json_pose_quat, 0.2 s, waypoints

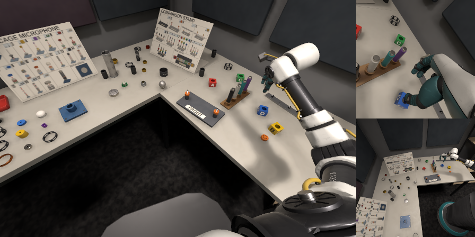R 485 -586 160, 0 -1 -100, 79 -62 1, 46, tips 16 17 125, 24 78 125, 6 78 125, -10 40 66, -22 39 60. Base. Head -18 48. Camera 98 -30 597, 58 -20 -79, -31 -95 2
{"arm": {"position": [0.485, -0.586, 0.160], "rotation": [0.004, 0.899, 0.438, 0.000], "gripper": 0.046, "thumb": [0.016, 0.017, 0.125], "index": [0.024, 0.078, 0.125], "middle": [0.006, 0.078, 0.125], "ring": [-0.010, 0.040, 0.066], "little": [-0.022, 0.039, 0.060]}, "base": [0.000, 0.000, 0.000], "head": [-0.315, 0.839]}

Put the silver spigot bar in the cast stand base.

{"arm": {"position": [0.470, -0.647, 0.161], "rotation": [0.006, 0.931, 0.366, -0.002], "thumb": [0.015, 0.017, 0.125], "little": [-0.021, 0.039, 0.060]}}
